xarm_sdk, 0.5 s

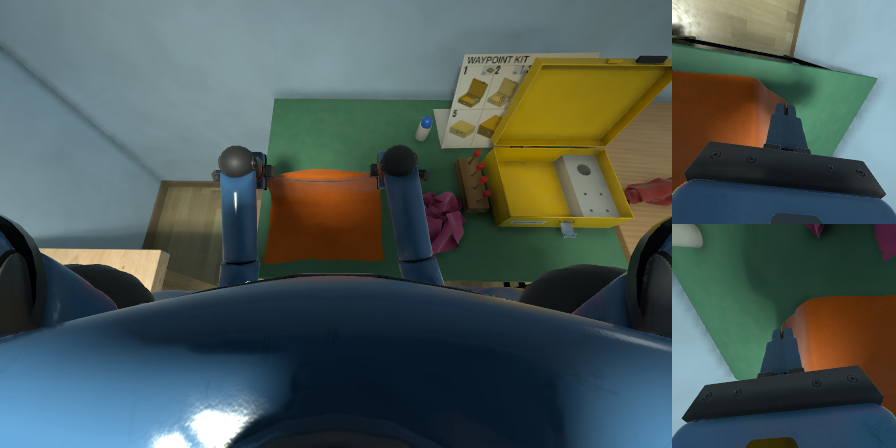R 513 -137 138, 41 0 -91, -91 0 -41, 3. L 509 214 141, 41 0 -91, 91 0 41, 3. Base. Head 0 69. Camera 86 0 834, 36 0 -93, 0 -100 0
right.set_servo_cartesian([513.5, -137.1, 138.3, -155.6, 0.0, -90.2])
right.set_gripper_position(24)
left.set_servo_cartesian([508.9, 214.1, 140.6, 155.7, 0.0, 90.0])
left.set_gripper_position(25)
base.move(0.0, 0.0, 0.0)
head.move(0.1, 68.8)

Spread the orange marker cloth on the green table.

right.set_servo_cartesian([424.6, -137.2, 143.8, -149.0, 0.2, -90.1])
right.set_gripper_position(34)
left.set_servo_cartesian([420.2, 213.9, 146.4, 149.1, 0.0, 90.0])
left.set_gripper_position(39)
base.move(0.0, 0.2, 0.0)
